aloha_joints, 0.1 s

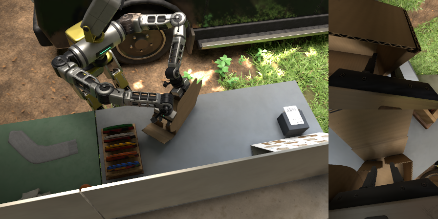R joints 97 -4 -96 36 100 -91 -64, 577 -11 858, 0 1 -100, -97 -24 -1, 37. L joints 111 36 -124 101 67 -62 85, 554 205 815, 51 17 -84, -21 97 6, 35. Torso joints 272. Base. Camera 994 -538 2146, -32 39 -87, 72 70 5
[1.930, 0.624, -2.171, 1.764, 1.175, -1.085, 1.483, 0.32, 1.685, -0.067, -1.682, 0.636, 1.738, -1.586, -1.110, 0.34, 0.272, 0.000, 0.000, 0.000]

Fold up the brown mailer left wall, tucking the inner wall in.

[1.915, 0.653, -2.169, 1.796, 1.070, -1.089, 1.535, 0.27, 1.673, -0.073, -1.687, 0.626, 1.737, -1.584, -1.115, 0.35, 0.270, 0.000, 0.000, 0.000]
